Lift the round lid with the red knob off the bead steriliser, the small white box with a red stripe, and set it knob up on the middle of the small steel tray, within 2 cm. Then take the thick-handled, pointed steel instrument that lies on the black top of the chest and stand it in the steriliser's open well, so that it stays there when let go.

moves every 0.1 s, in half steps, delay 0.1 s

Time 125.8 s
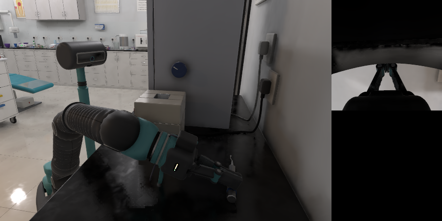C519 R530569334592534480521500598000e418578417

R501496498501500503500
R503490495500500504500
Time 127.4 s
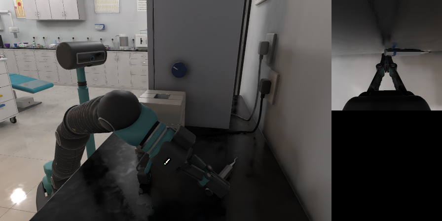C519 R521571331579557478527500596000e422583411

R457500511501496507500
R460498510502494505500
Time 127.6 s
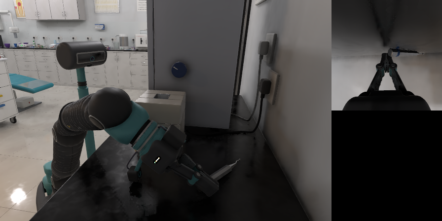C519 R518571332578558479526500597000e420581412

R470500508502496505500
R478498505501496503500
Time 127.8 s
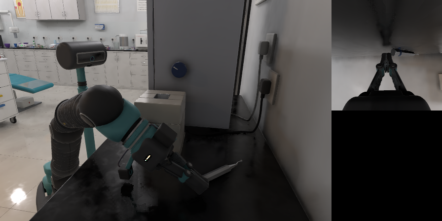C519 R513571333578560481524500597000e417579414

R488488503
R494476499500494500530
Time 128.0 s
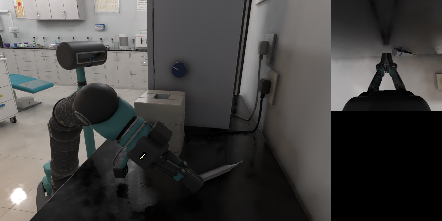C519 R512571334578561482523500597000e416578414

R499466511499488497500
R500466520499480493540
